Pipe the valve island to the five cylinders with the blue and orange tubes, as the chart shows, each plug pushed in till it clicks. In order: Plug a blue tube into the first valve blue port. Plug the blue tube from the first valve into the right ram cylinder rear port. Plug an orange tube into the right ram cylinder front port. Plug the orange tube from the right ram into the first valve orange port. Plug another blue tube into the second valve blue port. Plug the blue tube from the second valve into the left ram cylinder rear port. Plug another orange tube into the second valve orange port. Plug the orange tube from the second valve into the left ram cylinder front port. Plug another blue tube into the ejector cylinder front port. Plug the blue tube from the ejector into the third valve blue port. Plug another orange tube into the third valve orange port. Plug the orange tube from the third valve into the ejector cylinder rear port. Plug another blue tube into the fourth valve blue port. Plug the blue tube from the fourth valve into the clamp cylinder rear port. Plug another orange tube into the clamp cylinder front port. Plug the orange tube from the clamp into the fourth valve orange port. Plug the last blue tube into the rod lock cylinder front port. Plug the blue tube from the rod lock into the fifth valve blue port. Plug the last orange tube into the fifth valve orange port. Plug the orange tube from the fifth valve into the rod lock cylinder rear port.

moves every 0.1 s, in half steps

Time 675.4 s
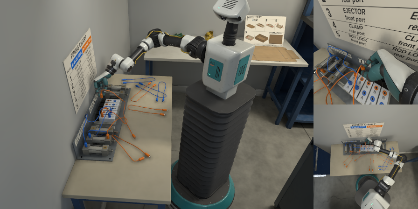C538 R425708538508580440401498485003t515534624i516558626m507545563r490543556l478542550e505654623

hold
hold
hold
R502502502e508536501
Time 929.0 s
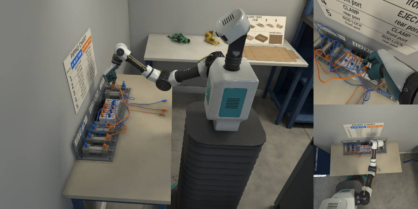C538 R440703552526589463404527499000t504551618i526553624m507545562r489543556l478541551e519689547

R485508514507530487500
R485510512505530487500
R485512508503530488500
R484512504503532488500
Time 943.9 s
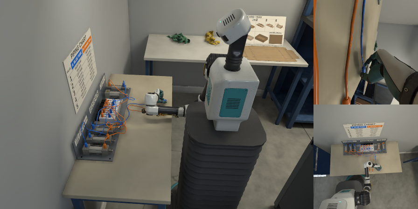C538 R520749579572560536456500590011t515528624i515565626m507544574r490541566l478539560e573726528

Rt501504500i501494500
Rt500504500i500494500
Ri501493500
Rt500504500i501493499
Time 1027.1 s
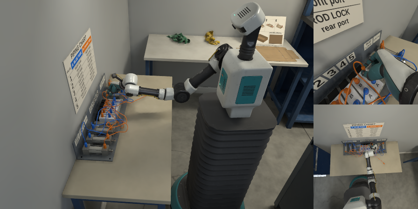C538 R428729564443578475463502593002t515535625i516558626m507545563r490543555l478542551e544706541

hold
R504498498500500504500
R510500497501500508500
R511504495499500510500
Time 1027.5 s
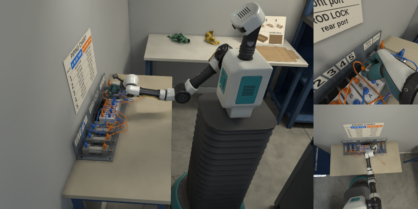C538 R429730564441577475463501593002t515535625i516558626m507545563r490543555l478542551e545707541

R508506495
R504506498
R502508498
R502508498
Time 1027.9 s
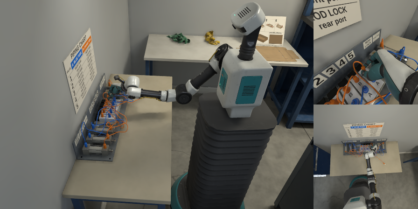C538 R429732563439575475463501593002t515535625i516558626m507545563r490543555l478542551e547708541

R502508498
R504510498
R502496498t502516495i503484495
Rt502517494i503483494
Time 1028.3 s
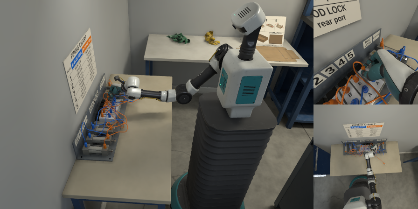C538 R429732563439575475463501593002t515535625i516559626m507546563r490543555l478542551e547708541

R502494498
hold
hold
hold
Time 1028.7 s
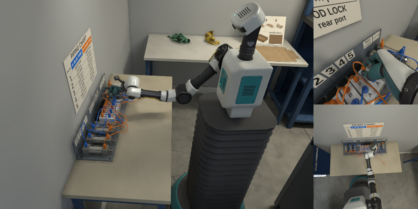C538 R429732563439575475463501593002t515536625i516558626m507546563r490543555l478542551e547708541

Rt502519493i503481492
Rt501513496i502486495
R502498498502500502500t502514496i503485495
R502500498t502516495i503483494
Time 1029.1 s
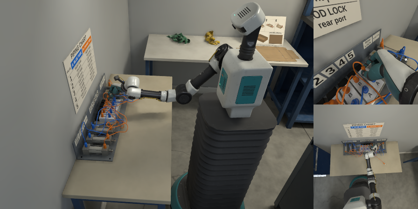C538 R429732563439575476463500593002t515535625i516558626m507546563r490543555l478542551e547708541

Rt502519493i503481492
R502500498t502522492i503479491
R502502498t503524491i504477490
R502504498t503526490i505475489
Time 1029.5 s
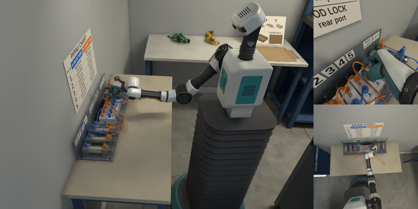C538 R429732563438575476463500593001t515535625i517558626m507546563r490543555l478542551e547708541

R502506498t503526489
R502508498
R502510498
R502496498
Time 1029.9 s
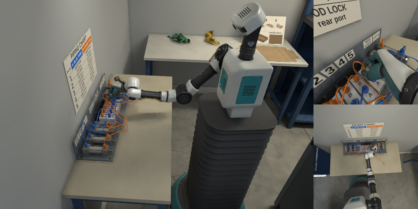C538 R429733563438575476463499593001t515536625i516558626m507546562r490543555l478542551e547708541

hold
R502494498
hold
hold
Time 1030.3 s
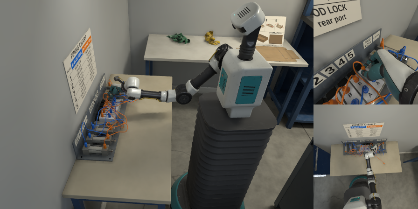C538 R429732563439575476463500593001t514536624i516558626m507546562r490543555l478542551e547708541

hold
Rt503518494i504481493
Rt502512496i502487495
R504498498t502518494i502481493r500500501
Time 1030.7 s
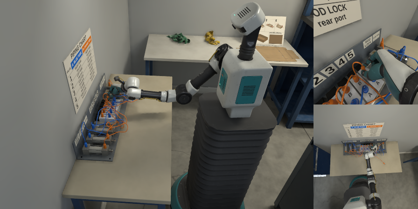C538 R429732563439575476463500593002t514536625i516559626m507546562r490543555l478542551e547708541

R504504498500502500500t503522492i502477491
R504512496i504477491
R505518493t504527489i505473488
R503522494t504531486i503469484
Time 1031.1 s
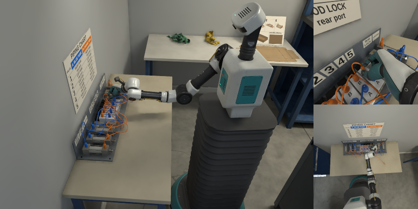C538 R429733563438575476463499593001t514536625i518558626m507546562r490543556l478542551e547708541

R503526494t504535483i503465481r500500499
R505528491t506538480i507462478
R505526491t506541477i508459474
Rt507543475i509457472
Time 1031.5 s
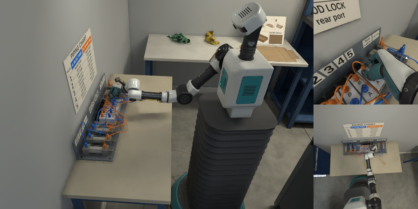C538 R429734563437574476463499593000t515537624i517558626m507546562r490543556l478542551e548709541

hold
hold
hold
hold
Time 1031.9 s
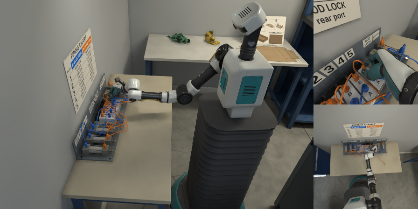C538 R429734563437574476463499593000t515540624i516561627m507546562r490543556l478542551e548709541

hold
hold
hold
R503526494
